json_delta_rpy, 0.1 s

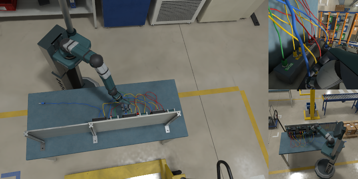R 705 -114 1080, 47 -63 -62, 77 64 -6, 0, tips 16 35 124, 16 54 125, 7 44 69. Base. Camera 848 -584 2802, -10 37 -92, 85 51 11

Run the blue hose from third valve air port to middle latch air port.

{"arm": {"thumb": {"thumb_x": 0.4, "thumb_y": 2.1, "thumb_z": -0.6}, "index": {"index_x": 0.5, "index_y": -2.2, "index_z": -0.9}}}
